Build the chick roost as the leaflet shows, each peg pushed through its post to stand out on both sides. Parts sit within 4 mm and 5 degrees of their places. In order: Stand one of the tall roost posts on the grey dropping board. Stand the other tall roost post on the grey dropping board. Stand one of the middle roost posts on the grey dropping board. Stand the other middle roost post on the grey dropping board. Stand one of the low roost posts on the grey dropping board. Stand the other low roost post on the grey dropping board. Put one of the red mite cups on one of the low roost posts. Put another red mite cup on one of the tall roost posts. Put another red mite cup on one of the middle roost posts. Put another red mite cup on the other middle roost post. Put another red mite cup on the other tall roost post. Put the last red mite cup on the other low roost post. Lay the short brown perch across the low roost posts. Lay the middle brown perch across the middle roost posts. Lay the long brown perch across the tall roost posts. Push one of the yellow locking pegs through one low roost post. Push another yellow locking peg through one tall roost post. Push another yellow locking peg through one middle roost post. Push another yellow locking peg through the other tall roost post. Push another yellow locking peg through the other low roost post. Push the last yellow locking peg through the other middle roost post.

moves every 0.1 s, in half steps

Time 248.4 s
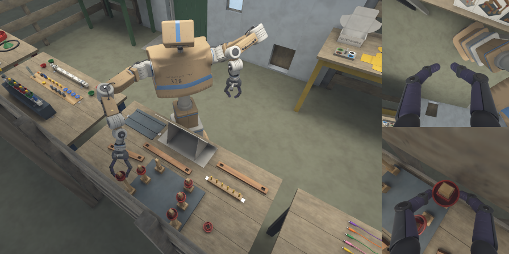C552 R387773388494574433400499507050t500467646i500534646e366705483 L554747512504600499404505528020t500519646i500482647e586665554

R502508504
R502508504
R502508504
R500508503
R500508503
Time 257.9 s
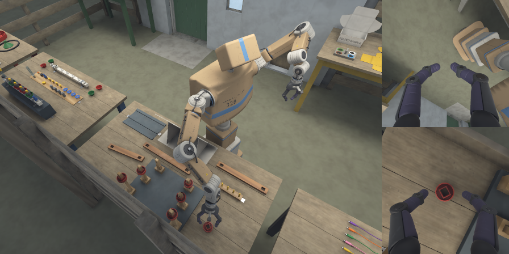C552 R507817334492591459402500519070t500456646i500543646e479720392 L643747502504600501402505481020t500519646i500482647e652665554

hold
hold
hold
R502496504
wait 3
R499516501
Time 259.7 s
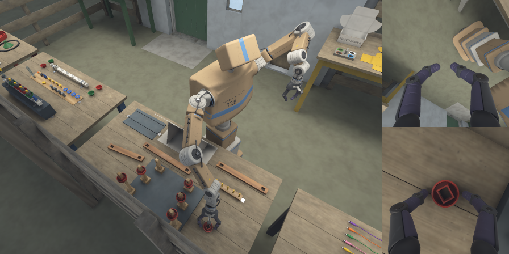C552 R507832334491591459402500519070t500456646i500543646e486729392 L643747502504600501402505481020t500519646i500482647e652665554

R500498503
Rt500506500i500494500
Rt500512500i500488500
Rt500512500
Rt500502500i500497500
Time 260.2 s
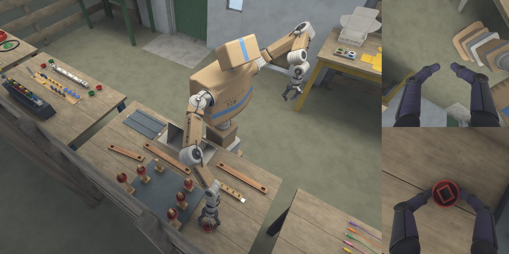C552 R507832333491591459402500519052t500466646i500534646e486729392 L643747502504600501402505481020t500519646i500482647e652665554

Rt500506499i500491499
Rt500510498i500485497
R499496504t500512498i500483497
R500490503t500512498i500483497
R500482503
R500472503
R499466504i500482496
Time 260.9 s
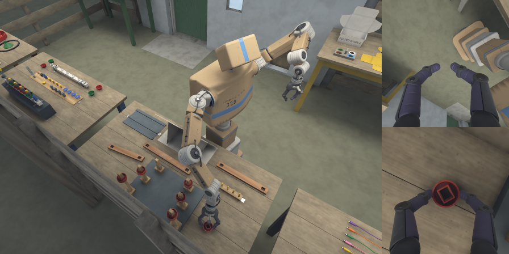C552 R507828334492591459402500519050t500467646i500534646e485727392 L643747502504600501402505481020t500519646i500482647e652665554

R500458503
R500456503
R500468503
hold
R500494503
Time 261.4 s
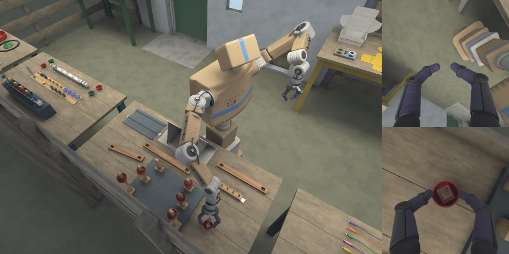C552 R507822334492591459402500519050t500467646i500534646e481723392 L643747502504600501402505481020t500519646i500482647e652665554

hold
R502494504500498500500
R510484515500490500500
R519470526499482499500
R529458539500472497500
R538450547501464499500
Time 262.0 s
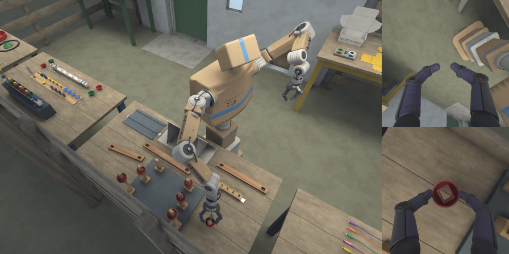C552 R511817338497591458400500508050t500467646i500534646e477720393 L643747502504600501402505481020t500519646i500482647e652665554

R542446551500462500500
R542448551500462500500
R541448550500462500500
R541448550501462501500
R541446550501462501500
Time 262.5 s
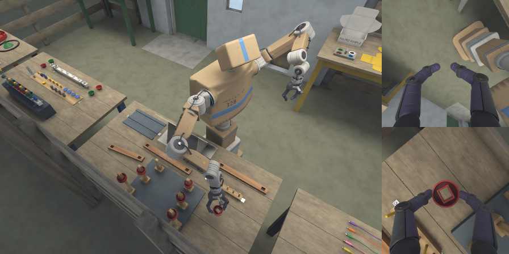C552 R522804350511591459404500474050t500467646i500534646e469714395 L643747502504600501402505481020t500519646i500482647e652665554

R541448550501462499500e490476505
R541448550501462499500
R541446550500460500500
R542446551500460500500
R541448550501462501500
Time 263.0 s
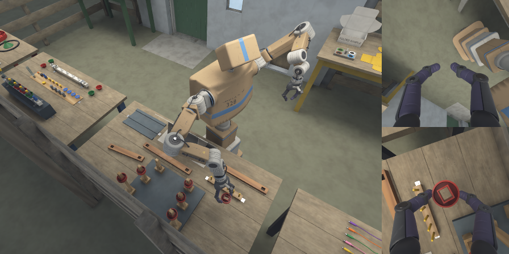C552 R533791362525590465418500442050t500467646i500534646e466709396 L643747502504600501402505481020t500519646i500482647e652665554

R539452546503466500500
R536456540501468499500
R529464533500474500500
R521470528500480500500
R512482517
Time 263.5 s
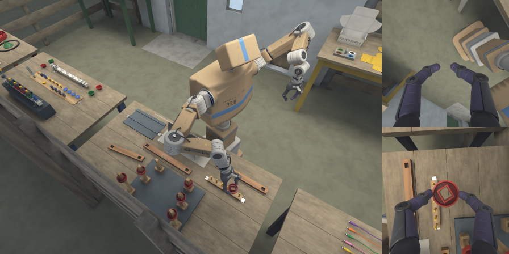C552 R542782372532591473436500423050t500467646i500533646e467705396 L643747502504600501402505481020t500519646i500482647e652665554

R504492507500496500500
hold
hold
B499500499
B491498491
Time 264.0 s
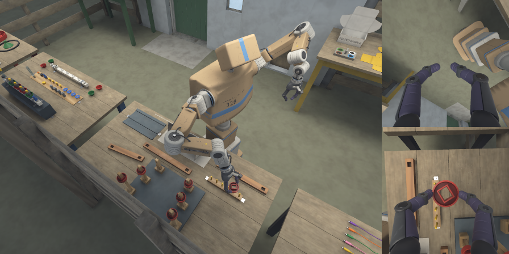C552 R542781372533591474437501422050t500467646i500533646e467705396 L643747502504600501402505482020t500519646i500482647e652665554

B477494476
B462490460
B452487450
B448487445
B450487447
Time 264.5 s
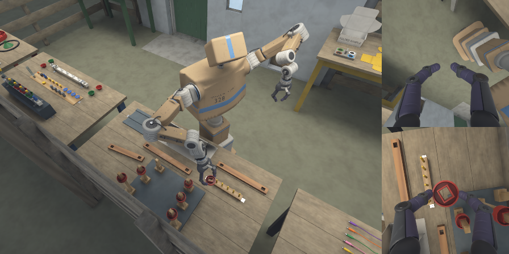C552 R506781385529591469427501432050t500467646i500533646e435705419 L623747500505600500400505495020t500519646i500482647e640665551

B459490457
B474493473
B488496486
B488493485
B476487471
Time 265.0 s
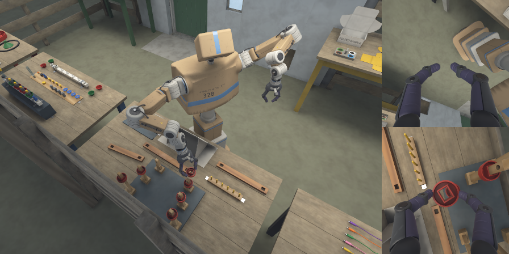C552 R483781396526591467421500439050t500467646i500533646e416705437 L611747498504600500400504505020t500519646i500482647e632666547

B462481455
B454478447
B452477445
B455478448
B467484461
